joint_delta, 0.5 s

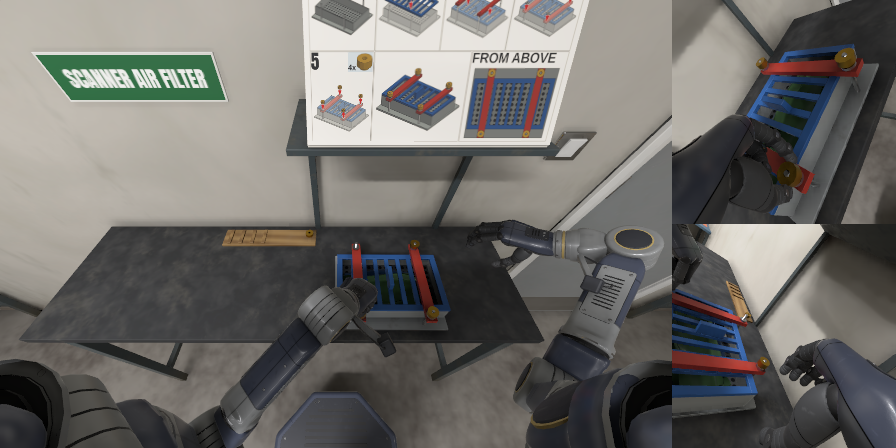R joints 62 38 -21 77 76 -106 -73, 453 -378 181, 21 31 -93, 53 76 38, 65, tips 15 7 124, 21 86 126, 4 87 125, -12 87 122, -28 89 109. L joints -36 5 -14 114 -8 -82 13, 335 -62 100, 0 0 -100, -82 58 0, 6, tips 5 -32 125, 26 -62 126, 7 -45 70, -10 -41 62, -21 -41 56. Torso joints 686. Base. Head 0 49. Camera 111 -2 685, 66 0 -75, 0 -100 0

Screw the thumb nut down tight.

R500500500500500500500499t500500500i500500500m500500500r500500500l500500500 L500500500500500501499499t492499499i506499499m500500500r500500500l500500500 B500500500
